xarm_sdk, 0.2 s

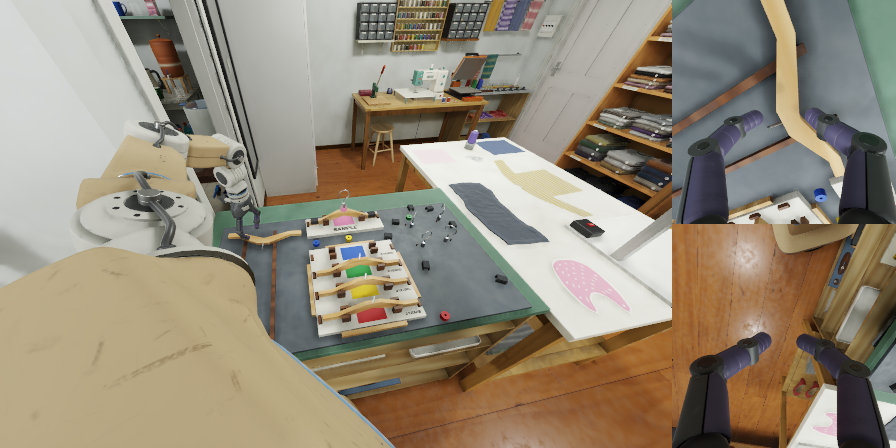R 376 -245 230, 0 -1 -100, 28 96 -1, 24, tips 0 -21 146, 0 20 147. L 200 701 81, 0 0 -100, 85 53 0, 41, tips 0 29 146, 0 -28 147. Base. Head 50 43. Camera 68 67 649, 47 56 -68, 77 -64 0
right.set_servo_cartesian([376.0, -244.6, 229.9, -179.5, 0.1, 163.6])
right.set_gripper_position(161)
right.move_thumb(0.0, -20.5, 145.7)
right.move_index(0.0, 20.0, 146.9)
left.set_servo_cartesian([199.8, 701.2, 80.5, 180.0, 0.1, 122.0])
left.set_gripper_position(274)
left.move_thumb(0.0, 28.9, 146.3)
left.move_index(0.0, -28.3, 146.6)
base.move(0.0, 0.0, 0.0)
head.move(50.3, 42.9)

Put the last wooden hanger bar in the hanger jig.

right.set_servo_cartesian([375.9, -244.7, 229.9, -179.5, 0.1, 163.6])
right.set_gripper_position(160)
right.move_thumb(0.0, -21.1, 145.7)
right.move_index(0.0, 19.8, 146.8)
left.set_servo_cartesian([202.3, 701.9, 69.7, 180.0, 0.1, 121.2])
left.set_gripper_position(278)
left.move_index(0.0, -28.7, 146.6)
base.move(0.0, -0.1, 0.0)
